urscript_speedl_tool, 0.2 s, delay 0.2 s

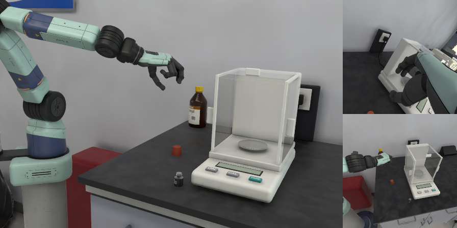R 2 179 1138, 42 88 22, 89 -45 9, 41, tips 15 18 124, 23 74 125, 6 74 125, -10 40 66, -22 39 59. Camera 1289, 1 24 97, 100 -3 0

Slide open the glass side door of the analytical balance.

speedl(in_tool([-0.136, -0.021, 0.086, -0.47, -0.45, 0.29]), a=5)
rq_move(150)
set_thumb([0.000, -0.011, 0.002])
set_index([0.000, 0.007, 0.003])
set_middle([0.000, 0.005, 0.001])
set_ring([0.000, 0.000, 0.006])
set_little([0.000, 0.000, 0.000])
